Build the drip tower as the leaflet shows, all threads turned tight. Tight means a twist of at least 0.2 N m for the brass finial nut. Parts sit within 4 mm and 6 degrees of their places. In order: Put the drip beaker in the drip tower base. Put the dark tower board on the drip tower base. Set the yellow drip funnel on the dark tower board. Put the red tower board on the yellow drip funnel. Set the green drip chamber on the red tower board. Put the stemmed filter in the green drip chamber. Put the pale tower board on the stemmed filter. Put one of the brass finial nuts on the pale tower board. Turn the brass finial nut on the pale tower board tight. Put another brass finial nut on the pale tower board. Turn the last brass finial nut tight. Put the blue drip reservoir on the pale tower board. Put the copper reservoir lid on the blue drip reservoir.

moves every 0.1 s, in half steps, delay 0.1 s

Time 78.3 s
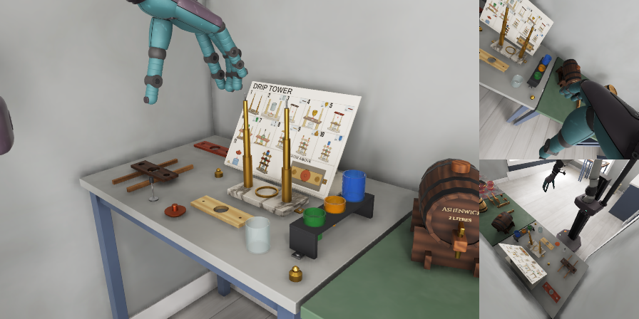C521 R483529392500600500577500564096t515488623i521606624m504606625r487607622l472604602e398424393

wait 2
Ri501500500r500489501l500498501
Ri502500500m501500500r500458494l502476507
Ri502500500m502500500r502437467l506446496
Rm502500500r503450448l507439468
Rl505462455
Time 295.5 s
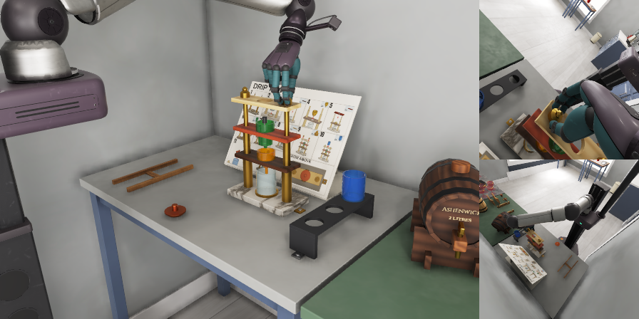C521 R527560505500600500449500414018t515530624i524563625m505563625r490543556l478541551e454483525

hold
R500494496500498500500t503517494i498492497m500493497
R498494497500494500500t501504499i499498499m500498499
R498494497500490500500t500499500i500502500m500501500
R498496497500488500500t500497500i500504500m500504500
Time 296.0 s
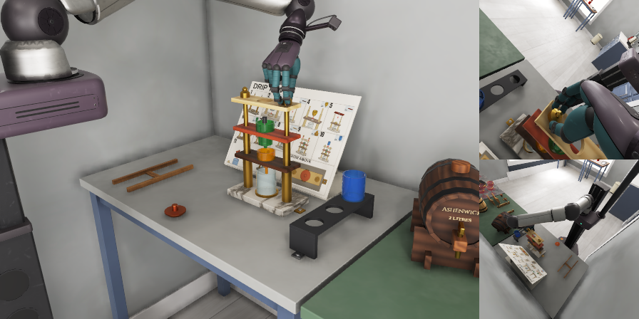C521 R527560505500600500451500413020t515529624i524564625m505563625r490543556l478541551e454483526

R499496498500474500500t500495500i500505500m500506500r500500501l500500501
R499500498500456500500m501506500r500499504l500500503
R499500498500428500500m501503500l500499503
R499500498500406500500i499501500r500498506l501498505
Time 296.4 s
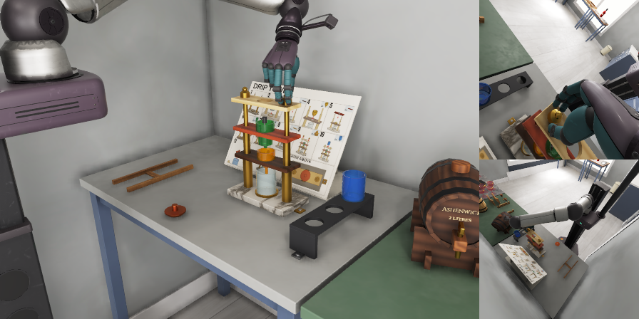C521 R527559505500600500467500405030t514524624i524569625m506570625r490542558l478541553e450481527

R499498498500392500500r500500504l501499503
R497498499499390498500r500501504l500500503
R496498498499404498500r500500502l500500502
R498498497499424498500r500500502
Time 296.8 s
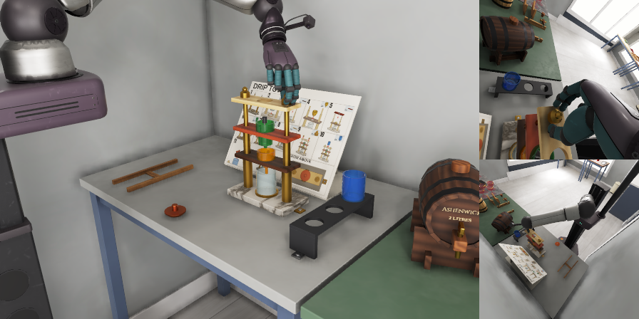C521 R527559505500600500528500404031t514523624i524569625m506570625r490542563l478540557e437472531

R499500498500454500500l501500501
Rr500499501l501500501
Rr500499501
Rl500499501
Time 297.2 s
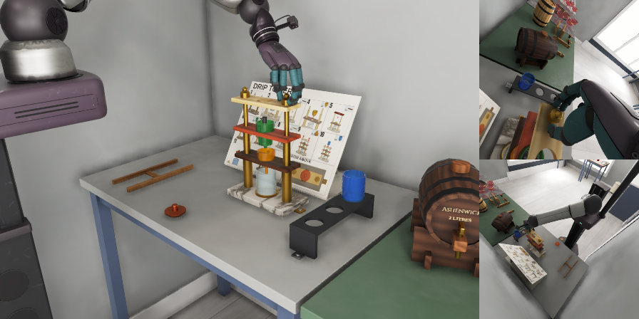C521 R527559505500600500553500415031t514523624i523569625m506570625r490541565l479540559e432465529

hold
R500498496
hold
Rl501500500
R501500494
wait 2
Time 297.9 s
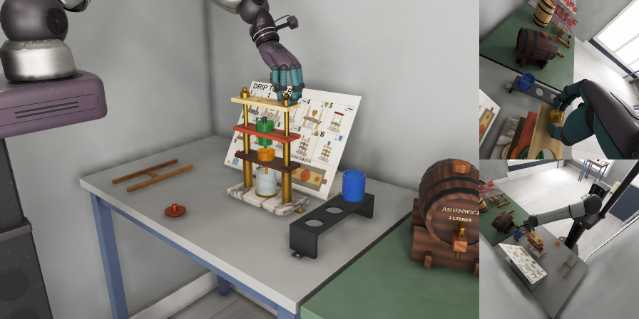C521 R527559505500600500553500415031t514523624i523569625m506570625r490540566l479539560e432465529

hold
R499500498t501505500i500496500m500495500
Ri500491500m500491500
R497500499t500505500i500497500m500496500
R499500498500502500500t500499500i500496500m500496500
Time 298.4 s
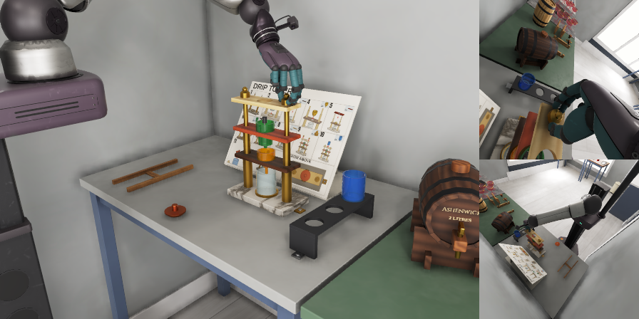C521 R527559505500600500553500415022t515527624i524564625m506564625r490540566l479539560e432465529

R499500498500504500500t501507498m500497499
R499500498500508500500t502521493i499490497m500490496r500500498l500500498
R499498498500512500500t504533487i498484494m499485493r500500497
R499498498500514500500t504535485i497483493m499483492l501500497
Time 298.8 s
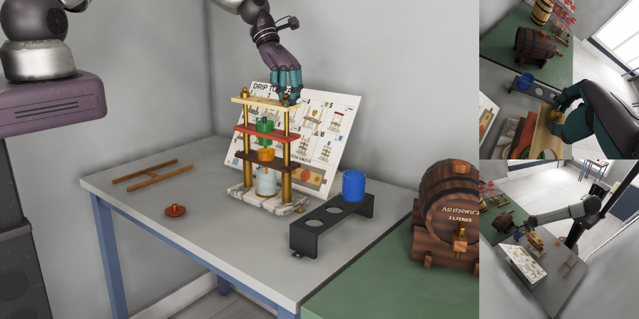C521 R527560505500600500550500413019t515529624i524563625m506563625r490540565l479539558e432466530

R500498496500516500500i497482493m499482492r500500497
R500498496500518500500t505534485r500500497l501501497
R500498496500518500500
R500498496502518499500i496484494r500500497l500500498
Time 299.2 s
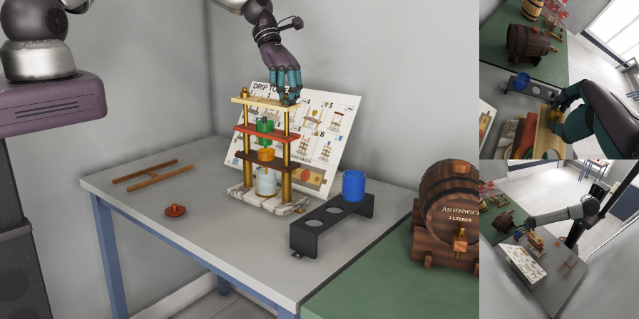C521 R527560505500600500542500409017t514530624i525561625m507563625r490540561l479540555e433468530

R498498497502518499500t506531487i496486495m499484493l500500498
R498498497500518500500t506529488i496487495r500501497l500500498
R498498497500518500500t506528489m499485493l500501498
R498498497500518500500t506526490i497487495m499486494
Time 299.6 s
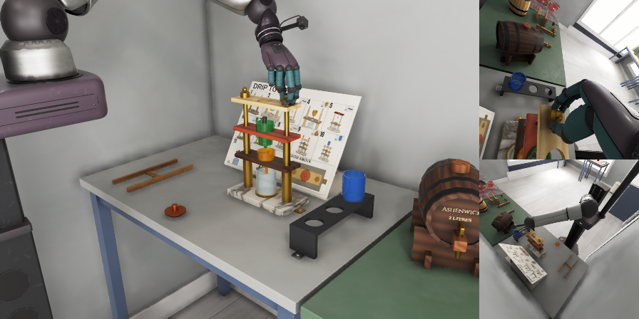C521 R527560505500600500532500405018t514530624i524562625m507563625r490541558l479540553e434470531

R498498497500518500500r500501499l500501499
R498498497501518502500t505526491i498487496l500501499
R500498496501518502500r500501499
R500498496500516500500r499501499
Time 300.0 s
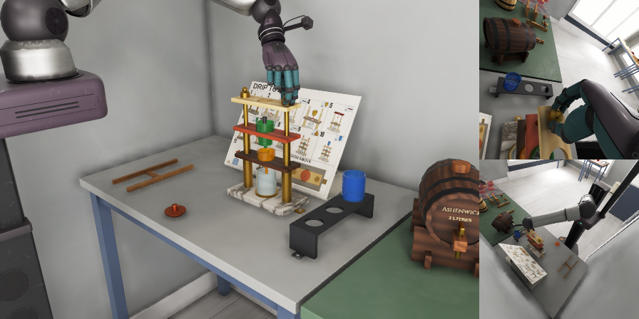C521 R527560505500600500522500402018t514530624i524562625m507563625r490542557l478541551e436472531

R498498497500512500500t506525491i497488496e507514503
Rt506525491i497489496m499488495
Rt507524492
hold
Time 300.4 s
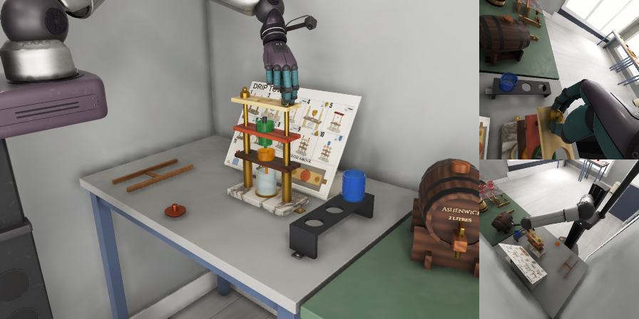C521 R527560505500600500515500401018t514529624i524562625m507563625r489542556l478541551e438474531

hold
R499498498500506500500t506525491
R499498498500512500500
R499498498500516500500
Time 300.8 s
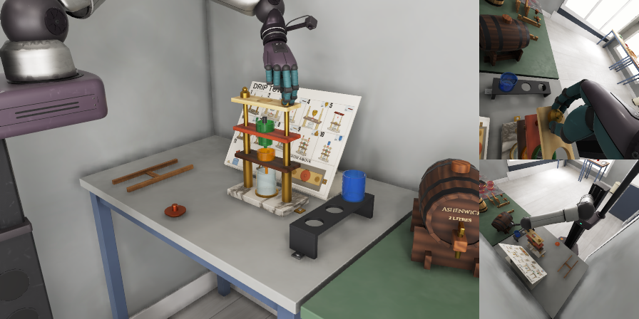C521 R527560505500600500514500401018t515529624i524562625m507563625r489542556l478541551e438474531

R499498498502518499500t506526490i498487495m499487494
R498498497502518499500t506527490
R498498497500518500500
R498498497500518500500m499486494
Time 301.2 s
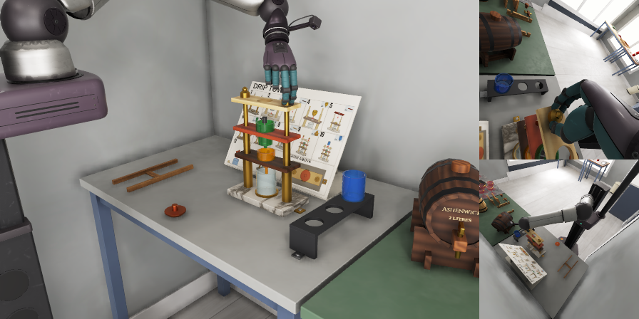C521 R527560505500600500504500400018t514529624i524562625m507563625r489542556l478541551e440476531

R499498498501518502500
R499498498501518502500
R498498497500518500500
hold
